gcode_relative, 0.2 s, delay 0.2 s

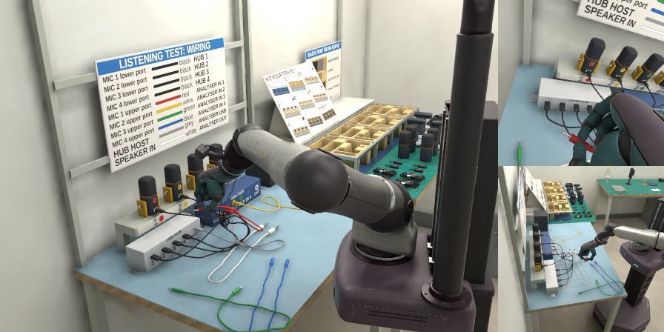R 486 -23 197, 18 22 -96, 75 -67 -1, 0, tips 18 36 106, 19 54 108, 7 45 62, -11 43 56, -22 42 51. Base. Camera 62 1009 729, 26 -90 -35, -96 -27 -4

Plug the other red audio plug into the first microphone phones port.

G91 G1 X0.6 Y0.7 Z-0.7 A-0.1 B0.0 C0.0 S0.0
